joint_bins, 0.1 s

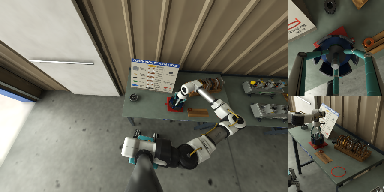R joints 82 56 -95 95 -96 79 2, 510 -255 96, 0 1 -100, -79 -61 0, 58, tips 0 -34 199, 32 19 199, -30 17 199. Torso joints 461. Base. Camera 39 2 1114, 42 9 -91, 20 -98 -1

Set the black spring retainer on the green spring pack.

128 128 128 128 128 128 128 64 128 128 128 128 128 128 128 128 128 128 128 128 128
